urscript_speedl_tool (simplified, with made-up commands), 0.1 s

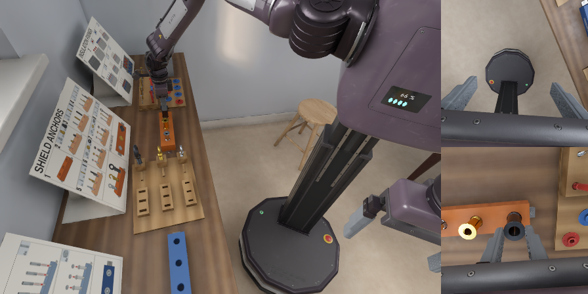R -213 633 798, 0 100 0, -22 0 98, 31. L 276 345 120, 0 100 0, -92 0 39, 110. Base. Camera 730, 4 75 67, 100 -5 0

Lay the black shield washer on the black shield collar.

right: speedl(in_tool([-0.001, 0.001, 0.006, 0.00, 0.00, 0.00]), a=5)
right: rq_move(255)
left: speedl(in_tool([0.000, 0.000, 0.000, 0.00, 0.00, 0.00]), a=5)
left: rq_move(0)
set_base([0.000, 0.000, 0.00])
